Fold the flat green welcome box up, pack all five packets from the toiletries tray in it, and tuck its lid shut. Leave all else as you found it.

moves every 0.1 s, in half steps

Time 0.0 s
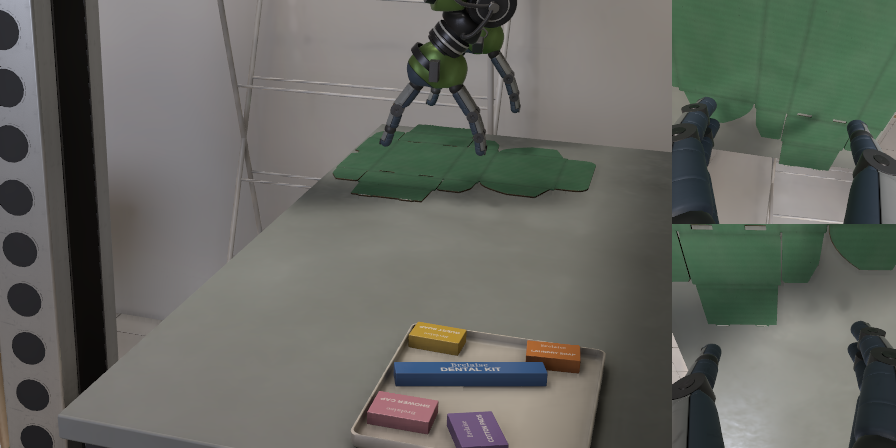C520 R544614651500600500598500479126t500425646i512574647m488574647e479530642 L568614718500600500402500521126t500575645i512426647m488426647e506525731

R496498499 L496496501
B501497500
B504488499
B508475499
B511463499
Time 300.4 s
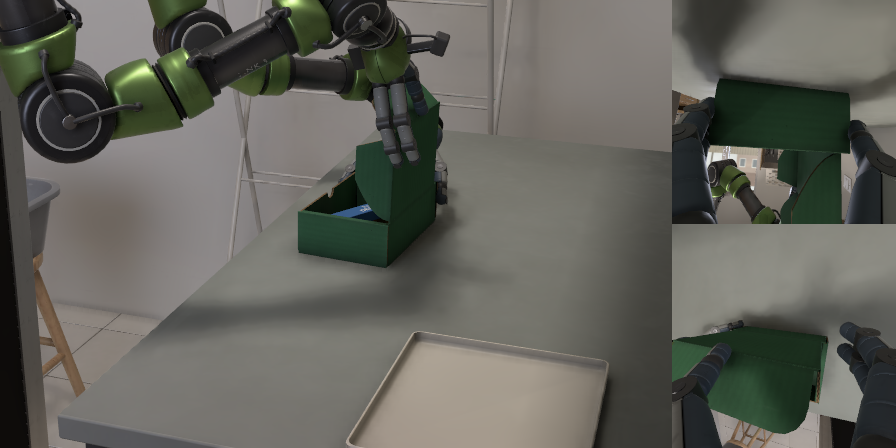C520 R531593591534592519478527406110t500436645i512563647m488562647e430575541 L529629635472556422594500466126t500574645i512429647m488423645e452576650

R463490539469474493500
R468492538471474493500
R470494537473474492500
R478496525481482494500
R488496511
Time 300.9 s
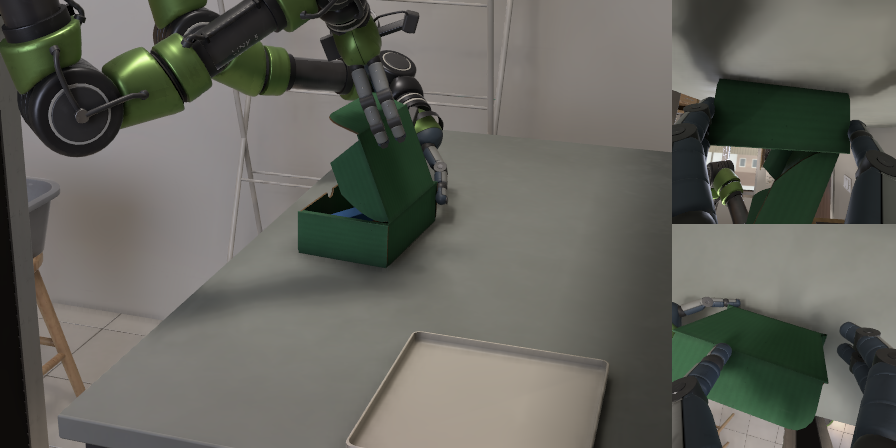C520 R523591600538592504499505400109t500436645i512563647m488562647e430575545 L529629635472556422594500466126t500574645i512429647m488423645e452576650

hold
hold
R489510517510506495500
R476522537520510487500
R466528544525504487500
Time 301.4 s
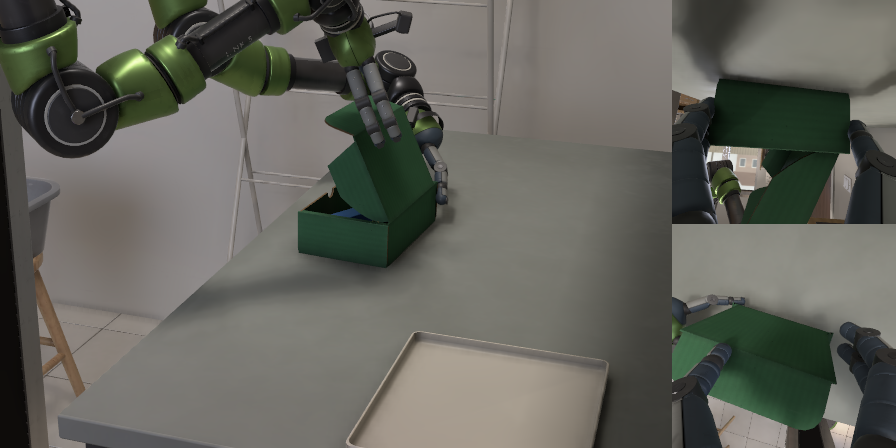C520 R521593603541591507497509400109t500436645i512563647m488562647e427575544 L529629635472556422594500466126t500574645i512429647m488423645e452576650

R463522541523492486500
R465516533514476489500t500499501
R467514528505468491500
R471514521493464496500
R474518517482468499500
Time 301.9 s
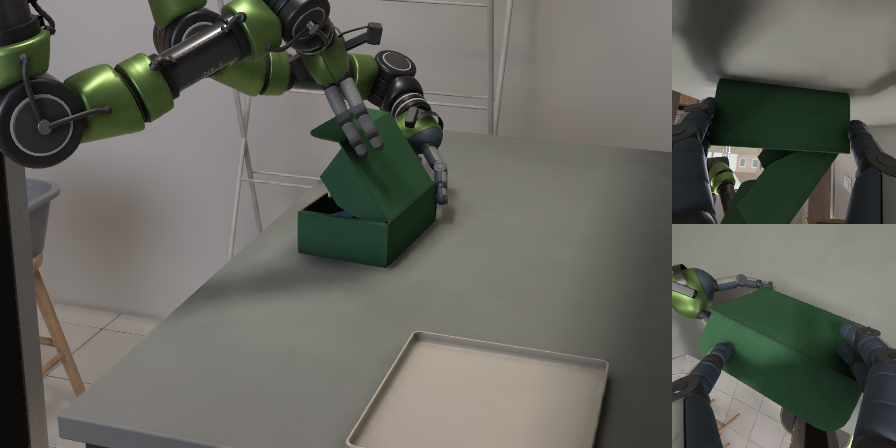C520 R515597611546586521511518402111t500435646i512563647m488563646e420577541 L529629635472556422594500466126t500574645i512429647m488423645e452576650

R480522513472480496500t500502500i500498500m500497500
R484526510465494492500t500507501i500494501m500493501
R486528506462506489500t500513502i500490502m500490502
R489528503463514485500t500500499i500502500m500502500
R489530501463518483500i500505499
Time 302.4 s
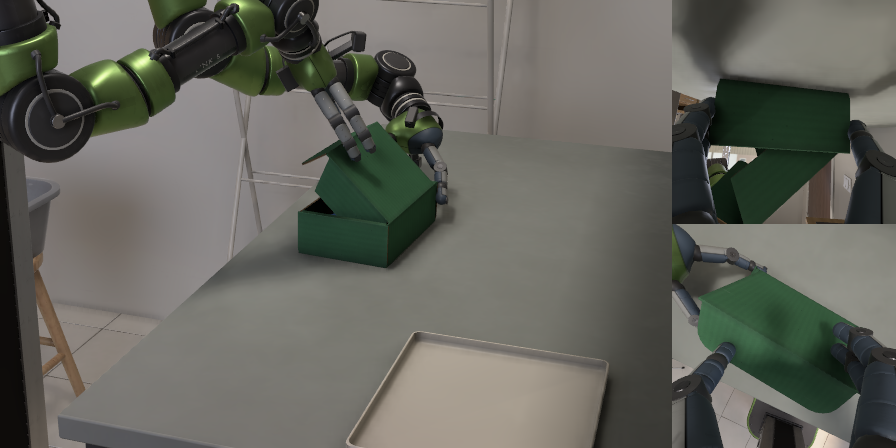C520 R511603614550587502519491402100t500440647i512557648m488556648e421576544 L529629635472556422594500466126t500574645i512429647m488424645e452576650

R490534499466522480500t500495499
R489536503470524481500t500497499
R486538504476524482500
R486538506481520486500m500501500 Li500512503m500505501
R486536504486516490500t500501501
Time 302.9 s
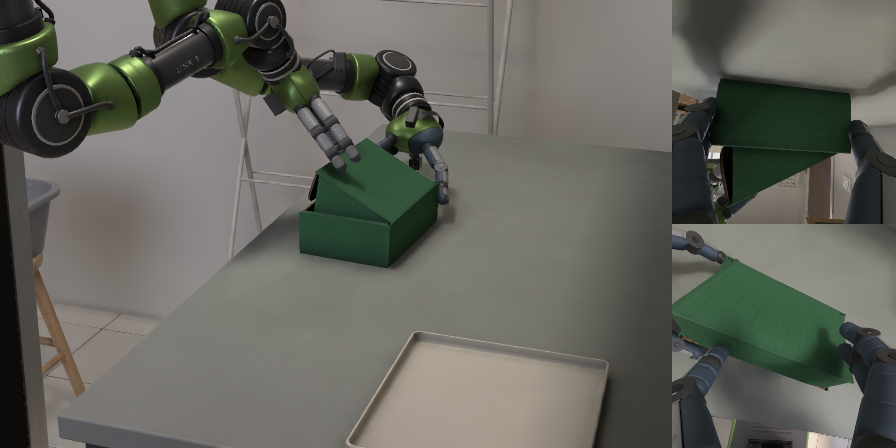C520 R508611614558577475500469405112t500434644i512563647m488562647e419576547 L529629635472556422594500466126t500575645i512430647m488425646e452576650

R491524503
R494514498496506499500t500503501
Lm500502501
Rt500504501
hold
R501504496t500505502
R503500497497494503500m500499500
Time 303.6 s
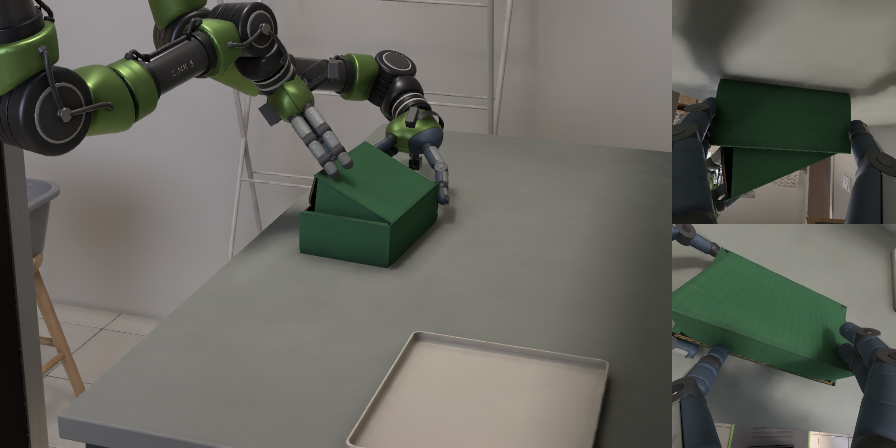C520 R507613615559575471496466406113t500434645i512563647m488564647e419576548 L529629635472556422594500466126t500575645i512430647m488425645e452576650

R507496498494488505500t500505502
R509496497495494503500t500505501m500498500
R508500494497508497500t500505501m500499500
R502504494504516495500
R498508493508516494500m500501500
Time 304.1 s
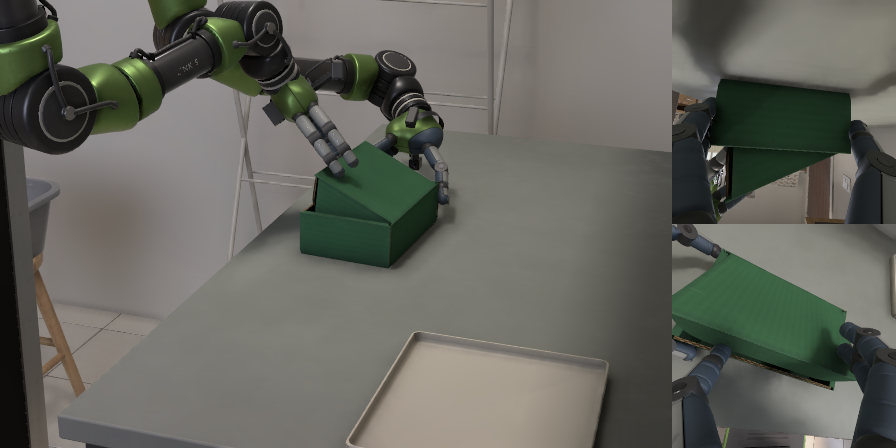C520 R509613614559575470497465406110t500436646i512563647m488562647e420576549 L529629635472556422594500467126t500575645i512430647m488425645e452576650

R493510494512516495500
R493512494514514496500
R493510494511510497500
hold
hold
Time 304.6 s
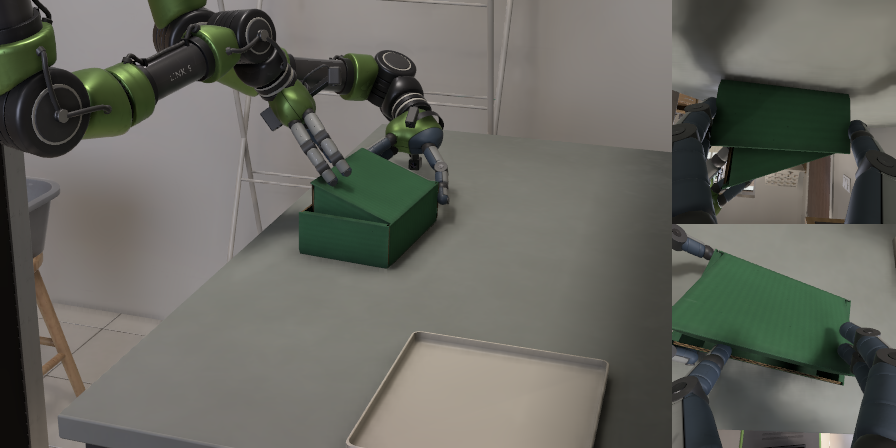C520 R508615614559575471490471405110t500436646i512563647m488563646e418576547 L529629635472556422594500467126t500575645i512430647m488426645e452576650

hold
R495500494501496502500
R494500492502490509500
R490502493511492514500
R488504492522498517500
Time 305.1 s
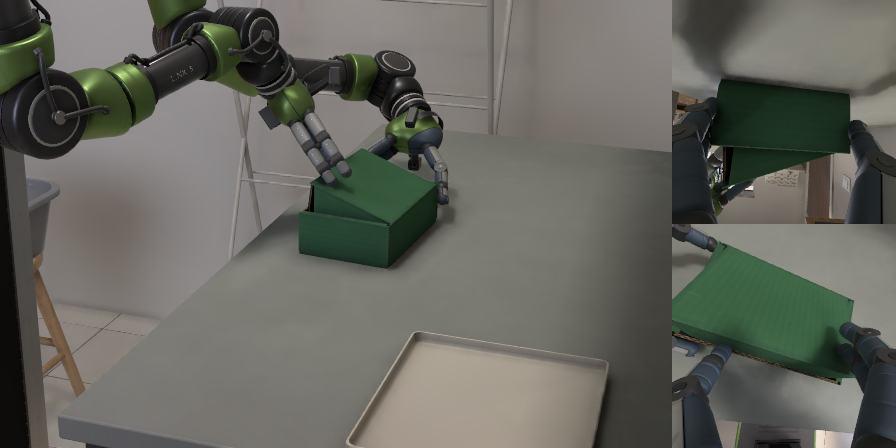C520 R507615614556579475496473404109t500437646i512563647m488563646e418577546 L529629635472556422594500467126t500575645i512430647m488426645e452576650

R485504495532502520500
R484506497533504522500t500501500
R486508498532506524500t500498499
R490512499530508526500t500497499
R492516498527508527500m500498501
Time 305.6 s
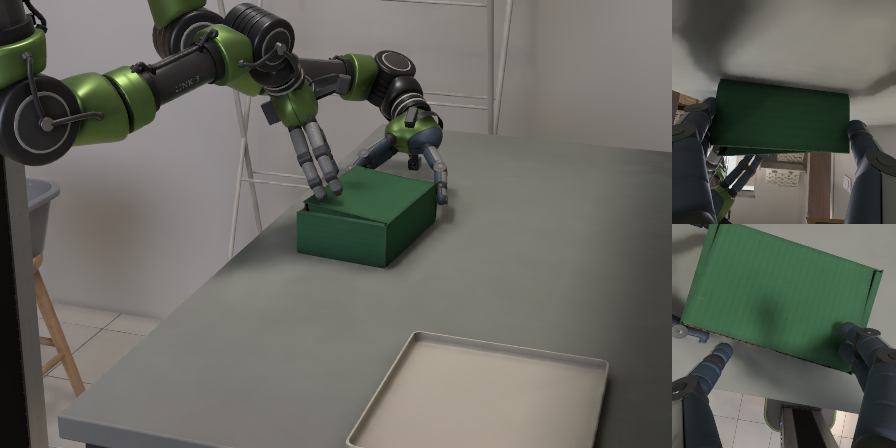C520 R504618614540592494495495400109t500437646i512563647m488564646e417577542 L529629635472556422594500466126t500574645i512430647m488425645e452576650

R495516496526506526500t500498500
R497510497517504520500
hold
hold
Rm500497501 Li500513503
hold
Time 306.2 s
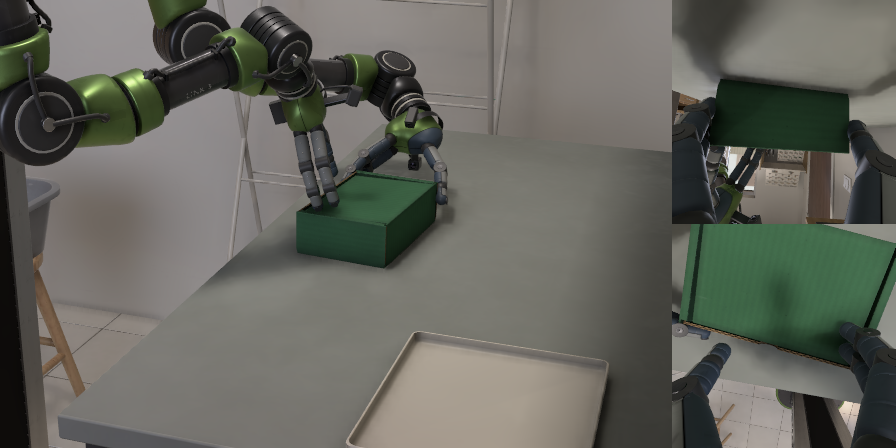C520 R503619614529596501493503400111t500436646i512563647m488564647e418577542 L529629635472556422594500466126t500574645i512430647m488425645e452576650

R496498499 Lt500491503i500510503m500502501
R496472499 Lt500497501i500503501m500501500
R496440499m500497500 Lt500501500i500499500m500499500
R490416493m500499500 Lt500502500i500498500m500498500
R475414484m500501499 L498496501t500503499i500497499m500497499
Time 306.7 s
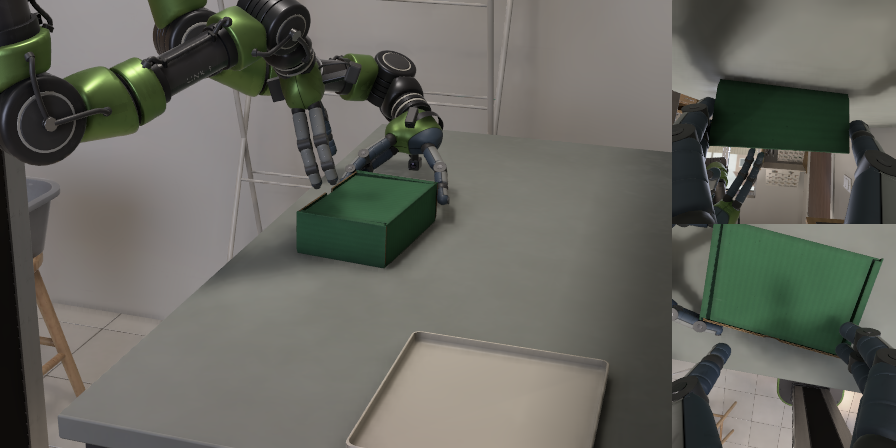C520 R502609613530596502493504400109t500436646i512563647m488561647e419577543 L529629635472556422594500466126t500576645i512427647m488422645e452576650

R453430467 L499496504t500504498i500496499m500496499
R435448453 L500494506t500511493i500488493m500490494
R423462444m500501500 L503488511t500517488i500482488m500485489
R419466442 L505482518t500514490i500484489
R419466442 L509474532t500508494m500492494
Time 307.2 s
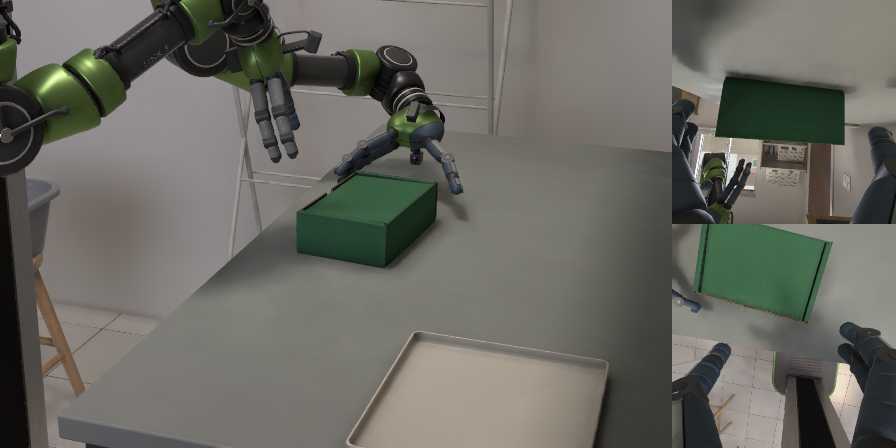C520 R488598603530595502493504400110t500436646i512563647m488563647e409578535 L530627638472556422594500466126t500593634i512410636m488409635e453575651

R424468446 L514468544m500497498
R448478464 L519460554
R474490482 L519458556
L515468540
L506484521
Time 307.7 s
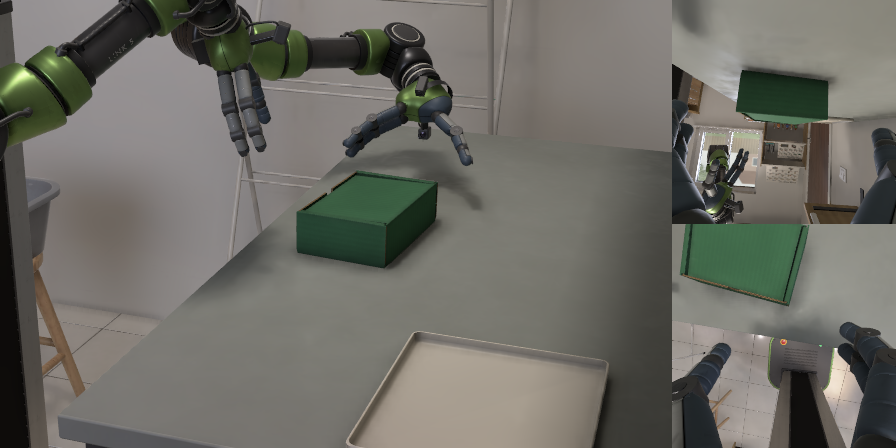C520 R480595597530595502493504400110t500436646i512563647m488563647e401578528 L534619649472556422594500466126t500594633i512407634m488407634e459573656

R498498499
hold
hold
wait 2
L497498497
hold
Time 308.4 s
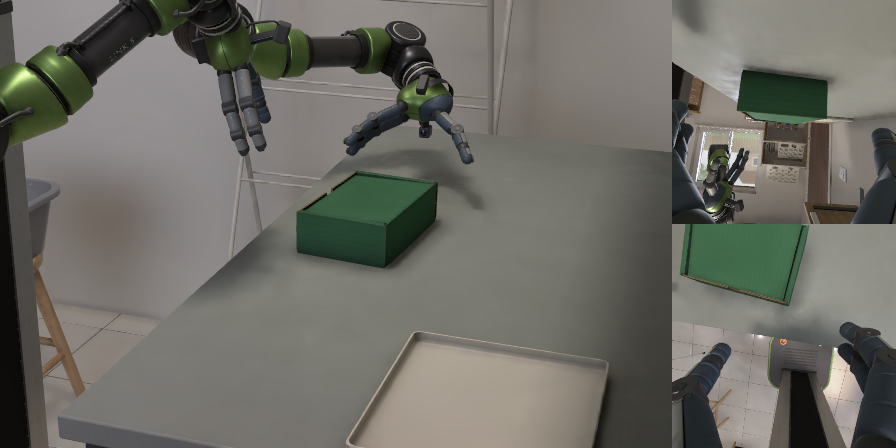C520 R480595597530596501493504400110t500436646i512563647m488563647e401578528 L534619649472556422594500466126t500594633i512407634m488407634e459573656

hold
L497498497
hold
hold
hold
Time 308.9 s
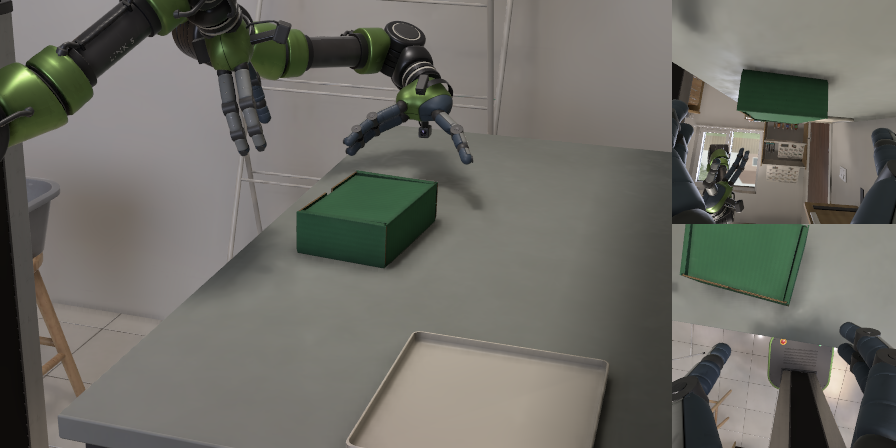C520 R480595597530596501493504400110t500436646i512563647m488563647e401578528 L534619649472556422594500466126t500594633i512407634m488407634e459573656

hold
hold
hold
hold
hold
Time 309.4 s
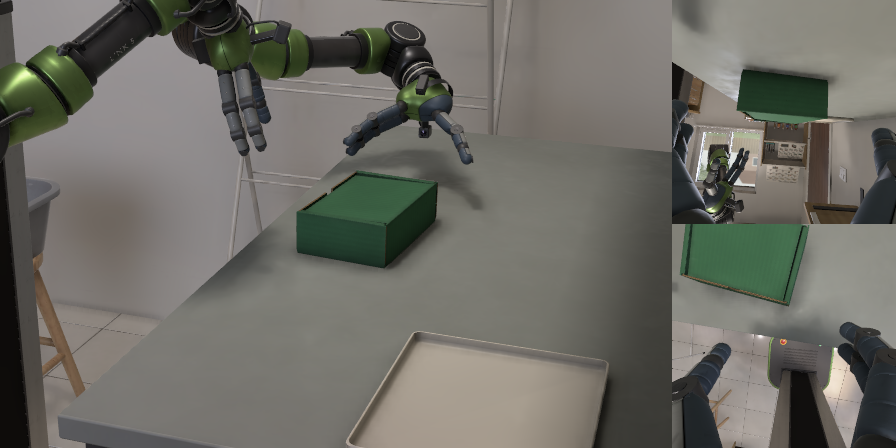C520 R480595597529596501493504400110t500436646i512563647m488563647e401578528 L534619649472556422594500466126t500594633i512407634m488407634e459573656

done
